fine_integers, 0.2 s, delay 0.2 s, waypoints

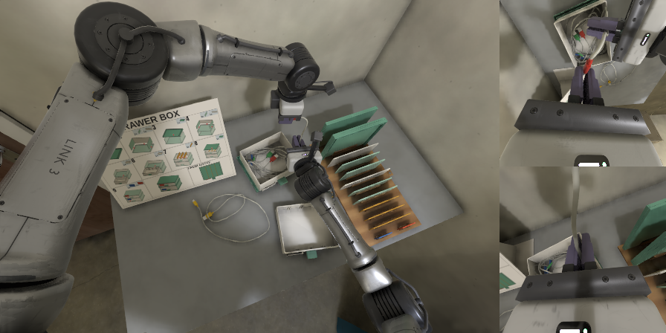R 616 -16 169, 87 38 -32, 40 -92 0, 3. L 616 37 276, 0 0 -100, -95 -30 0, 5. Base. Head 17 66. Camera 217 18 803, 39 12 -91, 30 -95 0
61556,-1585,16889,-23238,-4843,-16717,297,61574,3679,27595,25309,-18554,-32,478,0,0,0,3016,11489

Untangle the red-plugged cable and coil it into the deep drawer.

65439,2765,11889,-23166,-4892,-16742,0,64502,7732,22595,26566,-16765,-36,0,6,-10,4,3017,11485
